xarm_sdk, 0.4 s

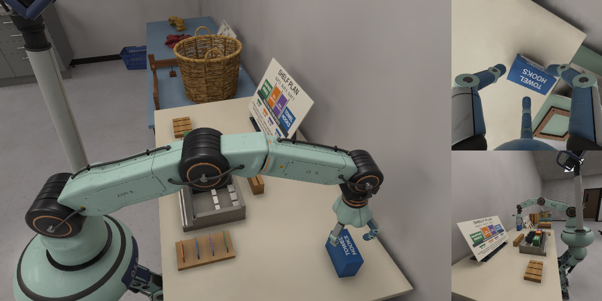R 708 -17 127, 15 -1 -99, 5 -100 1, 78, tips 0 -47 147, 40 23 146, -41 23 146. Base. Camera 362 -422 821, 2 75 -66, 100 -5 -3
arm.set_servo_cartesian([708.0, -16.9, 127.2, 179.1, -8.7, 3.2])
arm.set_gripper_position(465)
arm.move_thumb(0.0, -47.3, 146.8)
arm.move_index(40.3, 23.4, 146.1)
arm.move_middle(-40.6, 23.2, 146.4)
base.move(0.0, 0.0, 0.0)

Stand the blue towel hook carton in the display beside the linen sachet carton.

arm.set_servo_cartesian([708.3, -17.0, 119.6, 179.0, -9.0, 3.4])
arm.set_gripper_position(468)
arm.move_thumb(0.0, -47.3, 146.9)
arm.move_index(40.5, 23.6, 146.1)
arm.move_middle(-40.9, 23.4, 146.4)
base.move(-0.1, 0.1, 0.0)
